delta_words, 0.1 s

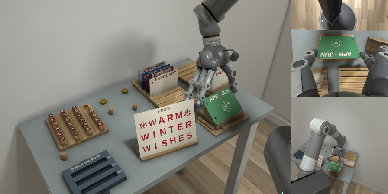R 244 593 802, 16 93 -33, -85 -4 -53, 133, tips 0 -80 176, 30 117 163, 0 76 178, -30 117 163. Base. Camera 692, -1 60 80, 100 2 0

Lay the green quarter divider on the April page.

R left 6 down 20 away 9 tipaway 1 cw 1 tipright 1 close 15t500502500i500500500m500494501r500500500 B500500500
